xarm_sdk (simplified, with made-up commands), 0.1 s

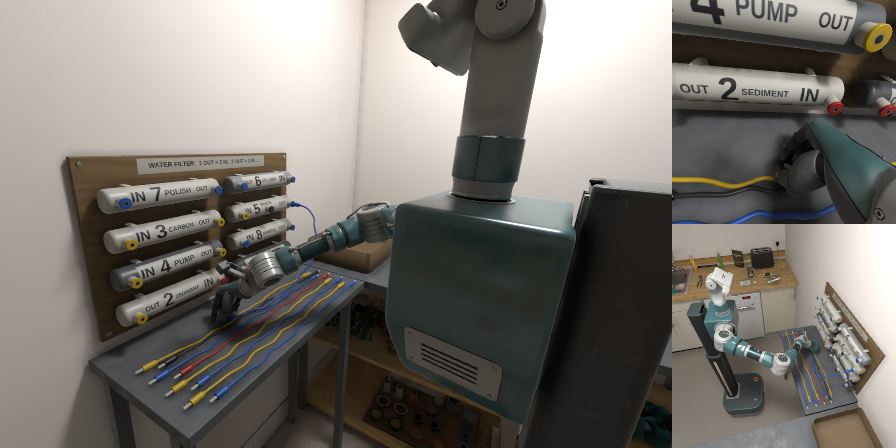R 655 25 14, 10 45 -89, 97 -25 -1, 4, tips 16 33 124, 16 60 125, 7 44 74, -10 40 66, -22 39 60. Base. Camera -34 412 505, 58 -77 -27, -79 -61 5
arm.set_servo_cartesian([654.5, 25.3, 14.1, -179.2, -27.7, 75.3])
arm.set_gripper_position(32)
arm.move_thumb(15.6, 33.2, 123.7)
arm.move_index(15.7, 59.8, 124.8)
arm.move_middle(6.6, 43.8, 73.9)
arm.move_ring(-9.7, 39.9, 66.0)
arm.move_little(-21.7, 39.1, 59.7)
base.move(0.0, 0.0, 0.0)

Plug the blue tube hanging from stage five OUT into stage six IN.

arm.set_servo_cartesian([654.4, 23.5, 12.5, -179.2, -27.6, 75.4])
arm.set_gripper_position(131)
arm.move_thumb(14.6, 25.2, 124.8)
arm.move_index(14.7, 67.8, 125.8)
arm.move_middle(6.6, 43.7, 73.9)
arm.move_ring(-9.6, 39.9, 66.3)
arm.move_little(-21.5, 39.1, 60.0)
